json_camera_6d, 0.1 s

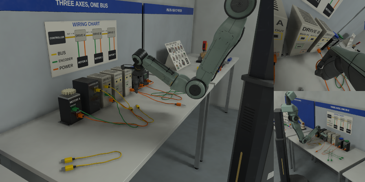R -3 -7 1360, 3 95 32, -7 -32 95, 0, tips 20 47 149, 23 64 151, 8 54 76, -14 52 67. Base. Camera 521, 0 -95 -32
{"arm": {"position": [-0.003, -0.007, 1.360], "rotation": [-0.997, 0.054, -0.058, -0.072, -0.319, 0.945], "gripper": 0.000, "thumb": [0.020, 0.047, 0.149], "index": [0.023, 0.064, 0.151], "middle": [0.008, 0.054, 0.076], "ring": [-0.014, 0.052, 0.067]}, "base": [0.000, 0.000, 0.000]}

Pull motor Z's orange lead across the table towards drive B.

{"arm": {"position": [-0.018, 0.012, 1.369], "rotation": [-0.997, 0.002, -0.075, -0.072, -0.321, 0.944], "gripper": 0.000, "thumb": [0.021, 0.062, 0.144], "index": [0.025, 0.048, 0.145], "middle": [0.008, 0.054, 0.076], "ring": [-0.014, 0.052, 0.067]}, "base": [0.000, 0.000, 0.000]}
